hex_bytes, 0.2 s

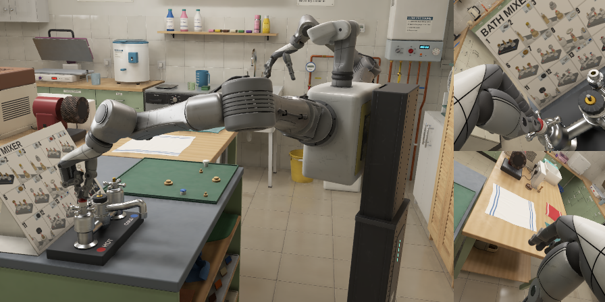R 231 227 1919, 0 100 0, -86 0 52, 104, tips 9 -10 133, 25 112 135, 7 113 135, -11 113 131. L -361 427 1045, 0 100 0, 98 0 -19, 0, tips 17 -45 135, 18 -56 136, 7 -47 73, -11 -45 64. Base. Camera 1464, 0 28 96, 100 -2 0

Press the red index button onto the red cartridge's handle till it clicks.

8008008008008008000008008008008008008008008008008008008007F18017F3800800800FFF8018208027FF7EC80E80080080E80080080E800800800
